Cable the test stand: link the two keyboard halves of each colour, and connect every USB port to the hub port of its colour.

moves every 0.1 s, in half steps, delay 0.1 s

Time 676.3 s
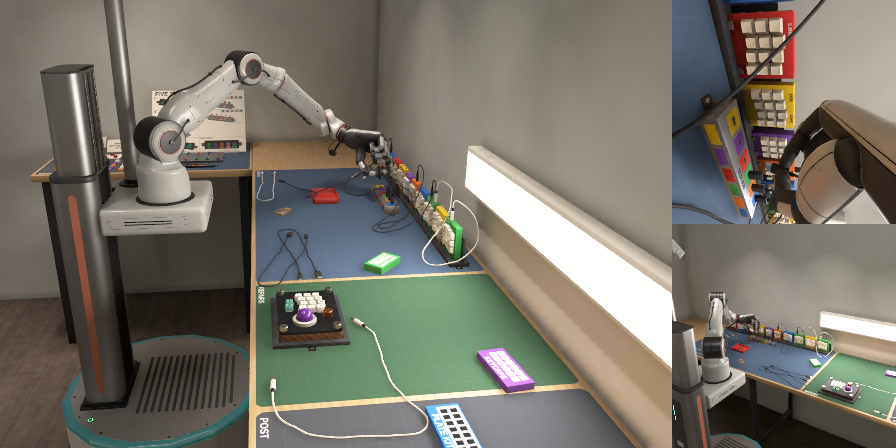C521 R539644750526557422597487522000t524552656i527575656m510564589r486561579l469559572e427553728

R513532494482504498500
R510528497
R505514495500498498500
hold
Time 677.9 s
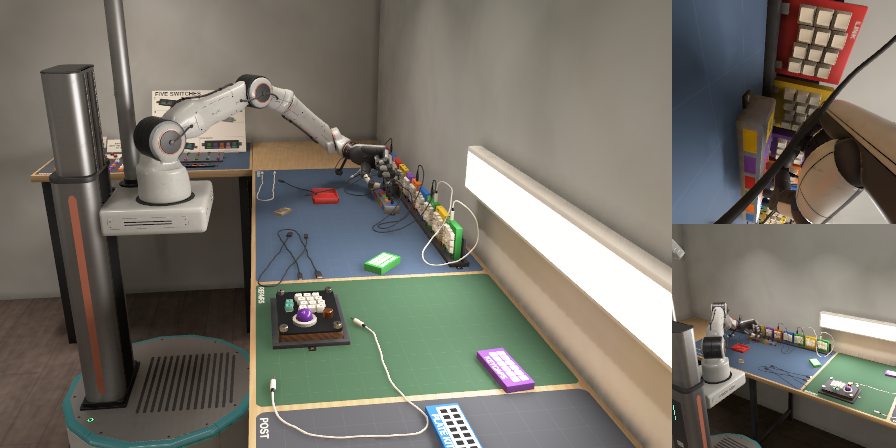C521 R543654749524544413597490521000t524551656i527575655m510564589r486561579l469559572e432570733

R500500498500506500500
R500500498500500500500
R498500498500490500500
R498502498
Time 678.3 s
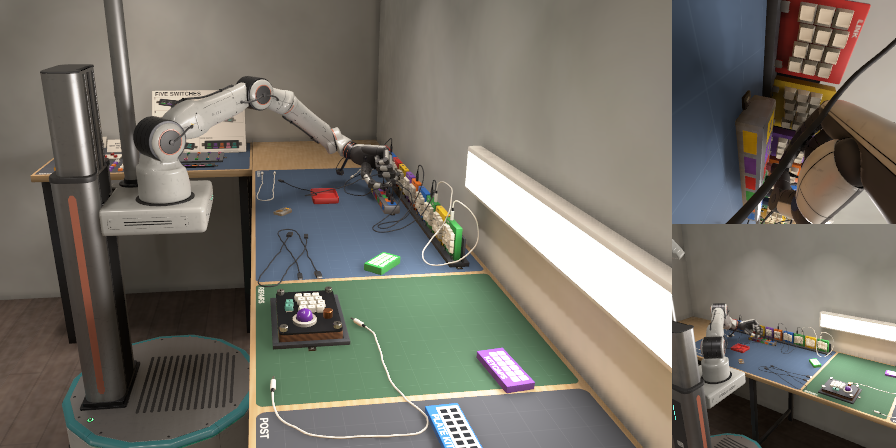C521 R543654749522544413597490520000t524551656i527575655m510564589r486561579l469559572e432571733

R498502498500502500500
hold
hold
R502506498505500507500
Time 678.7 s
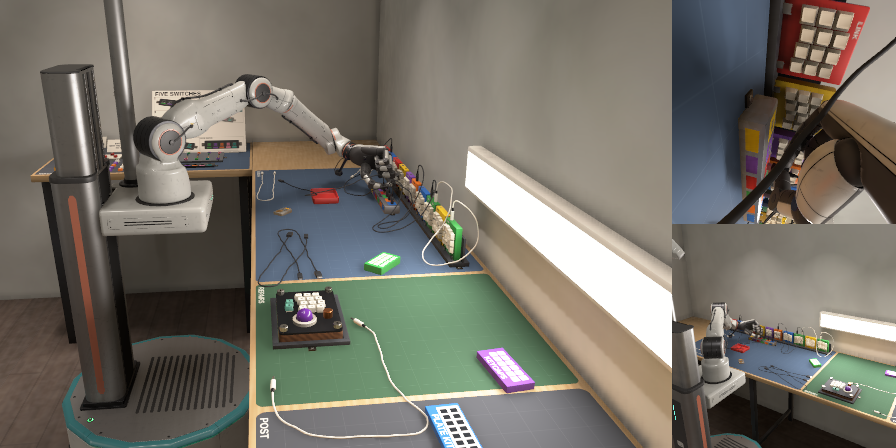C521 R543655749524544413597490522000t524551656i527575655m510564589r486561579l469559572e432570733

R503510496508500513500
R502516496505500509500
R502522496
R500526498t505533479i506474481
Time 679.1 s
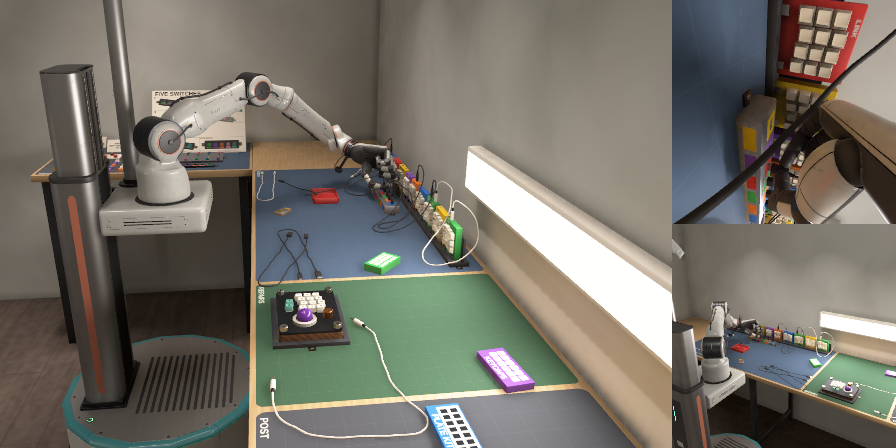C521 R543655749522548415597494523000t524551656i527574655m510564589r486561579l469559572e433568732

R500528496
R500526496
hold
hold
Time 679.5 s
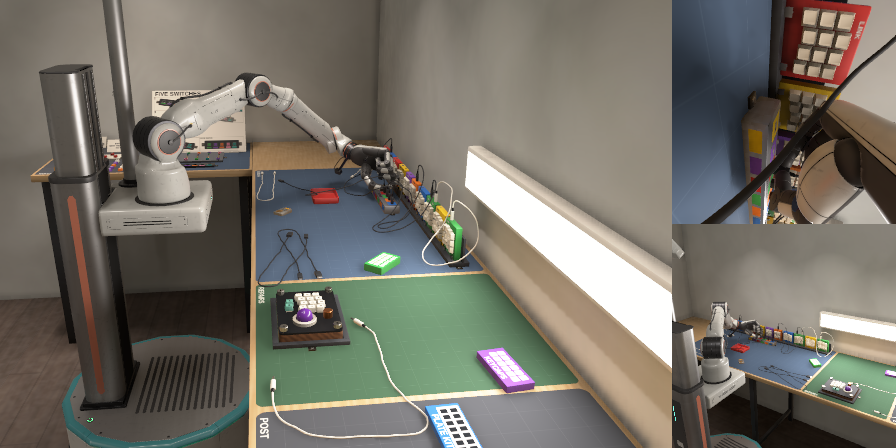C521 R544657749523548416597493523000t523551656i527575656m510564589r486561579l469559572e433569732

R500514496
R500506496
R500500496
R500496496
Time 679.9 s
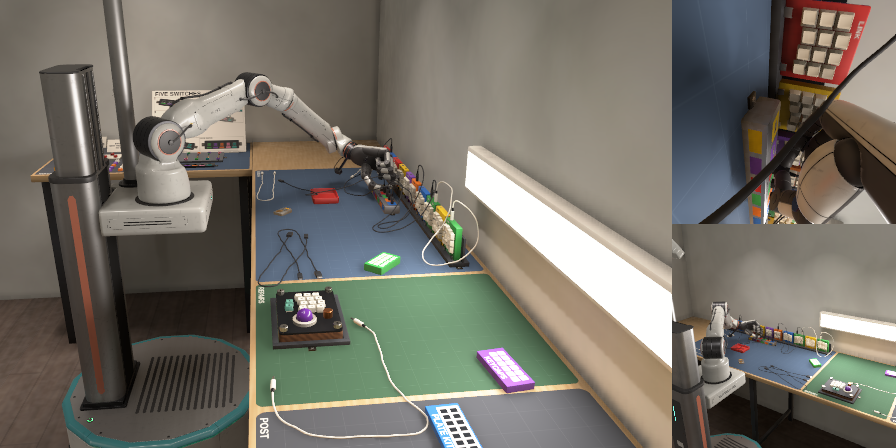C521 R544657749523549416597494523000t523552656i527575656m510564589r486561579l469559572e433568732

hold
hold
R500494498
R498494498
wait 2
R498496498498496502500t502517491i503485491
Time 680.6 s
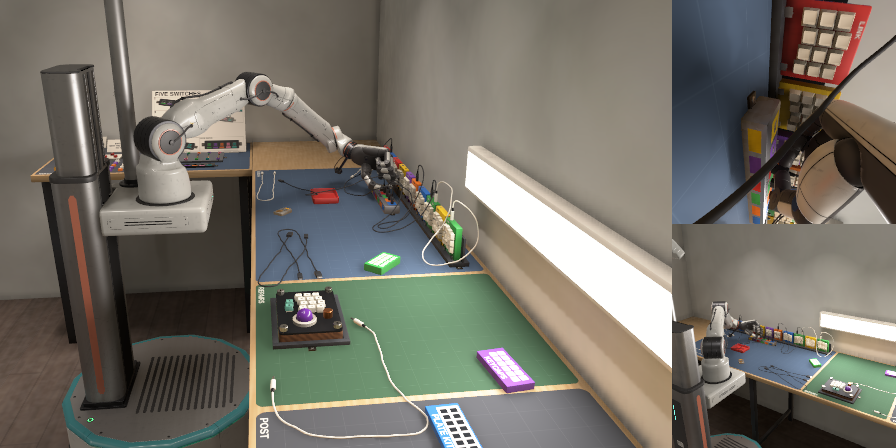C521 R543656749523548415597494523000t524552656i527575656m510564589r486561579l469559572e432568732

R496498498498488502500t499500500i500499500
R496498497500484502500t500499500i500501500
R493498495500484502500t500498500i499501500
R493498495500486502500t500498499i500501499
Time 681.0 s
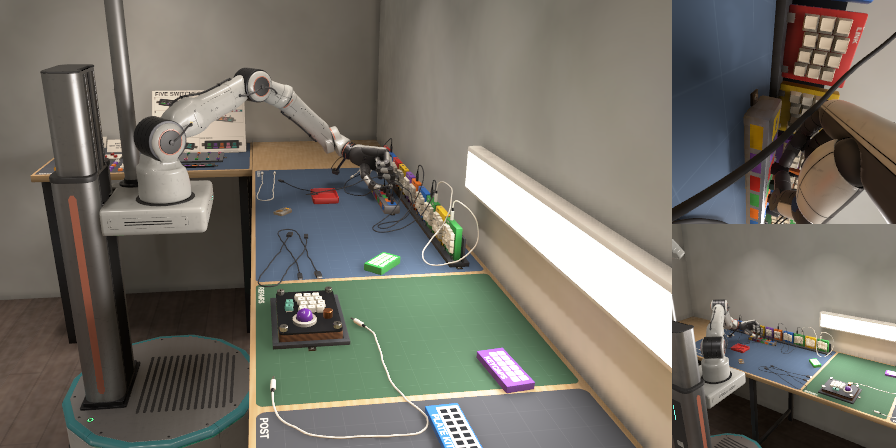C521 R544656749529548417595495530000t523550657i526577657m510564589r486561579l469559572e431563730

R496500498500490502500t500497500i500501499
R494498503500494500500t500497499i499506498m500498506r500497504l501498505
R489494511t501500499i499507499m499499508r500496505l500498504
R483488522502500500500i499505500m499499508r500497509l501498508
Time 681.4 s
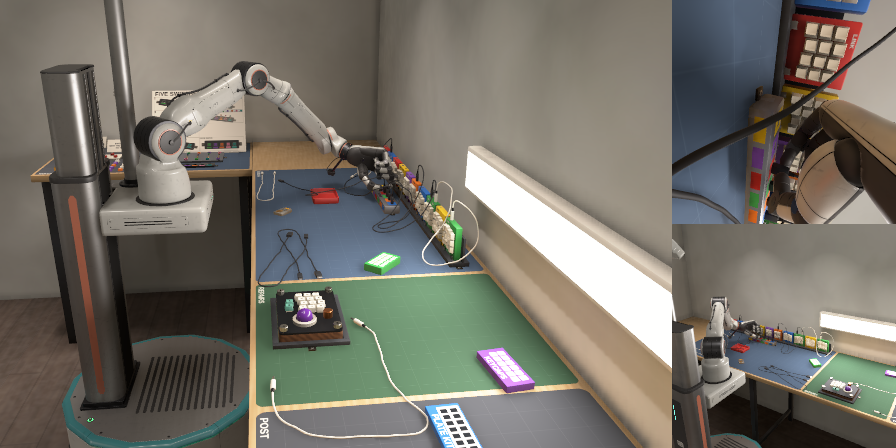C521 R543656749535548419592496538003t524547656i526580656m510563591r486560580l469558573e430559729

R477482529i500501500m500500503r500499507l501499505
R468470538i500499500m500500503r500500506l501500503
R463462543i500498500m500500503l500500502
R475472527t500501500m500500503r500500503l500500502
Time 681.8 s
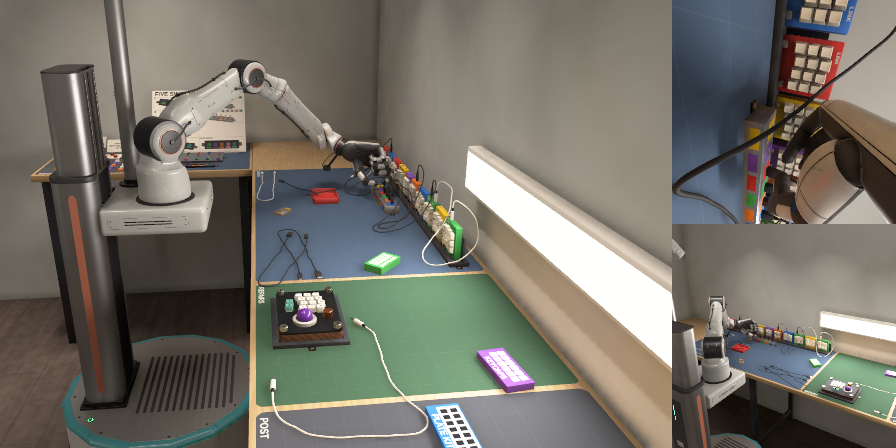C521 R538653756535548420592496538004t524548655i525585656m509562598r486557590l469556580e427558731

R491490507m500500503r500500503l500500502
Rm500500503l501500502
Rm500500503
R498494500t500497500i500503500m500500503l501499501
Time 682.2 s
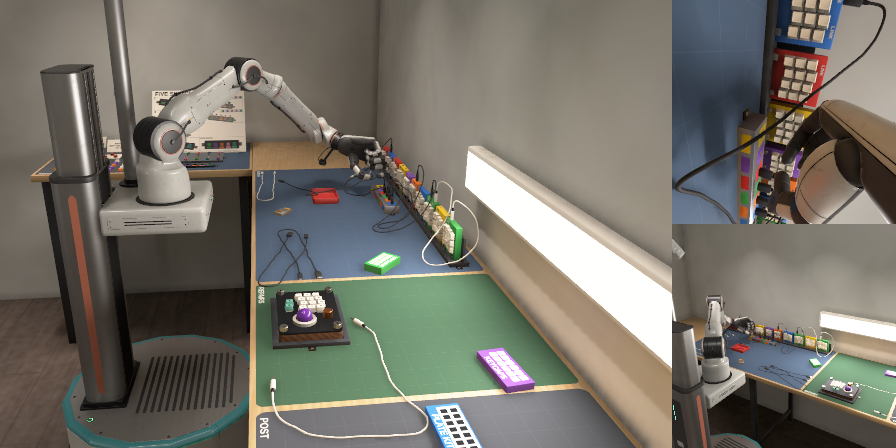C521 R535650760535548420592496538002t524549655i525584656m509562602r486557594l469556583e425556732

R496476502t500496500i500504500m500500503l500499501
R493454507
R485436512
R475430513
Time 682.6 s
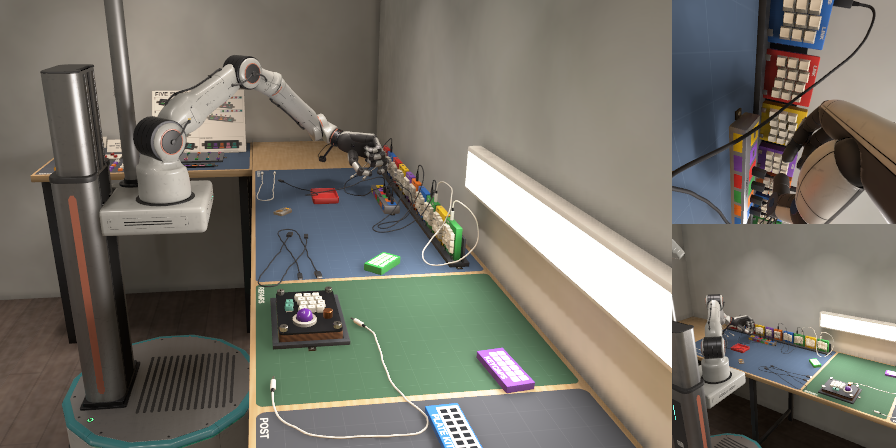C521 R535645761535548420592495538008t524546655i525588656m509562605r486557594l469555584e424554732

R462430499498498502500
R451436480498496502500
R443442461508494499500
R443450448519494494500
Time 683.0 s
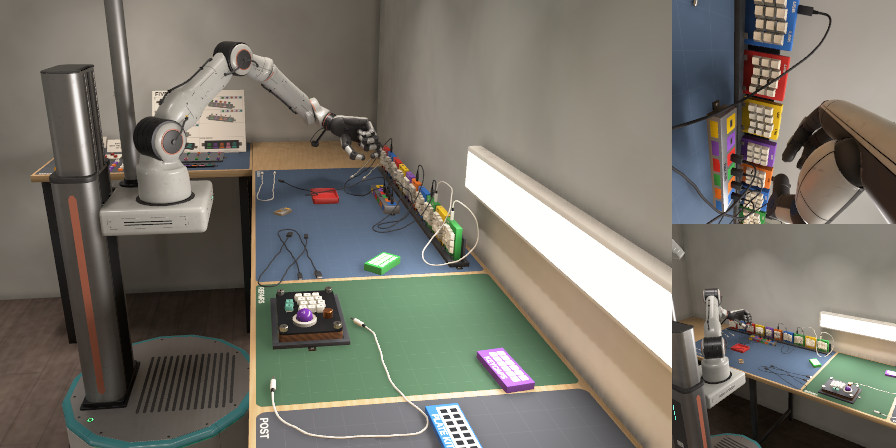C521 R527630761537548420592496540008t524545655i525588657m509562606r486557594l469555584e417542728

R451460444529496492500
R461474446535498494500
R467482448537500493500
R471486447536500496500
